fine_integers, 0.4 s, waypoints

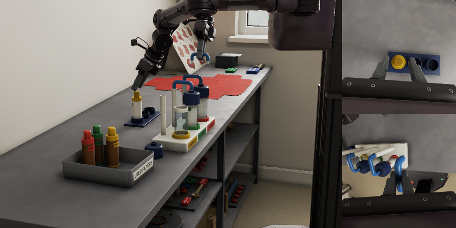R 381 -158 252, 12 39 -91, -27 -87 -41, 11. L 618 -86 151, 48 -13 -87, -26 -96 0, 42. Base. Camera 375 1831 582, 6 -96 -27, -100 -6 -1
38067,-15750,25178,-26918,4139,-898,1076,61832,-8564,15121,29470,-3949,7895,4202,0,0,0

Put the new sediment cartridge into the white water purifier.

38057,-15741,25186,-26921,4136,-899,0,61841,-8603,12789,29445,-3940,7914,4202,-2,-13,-1
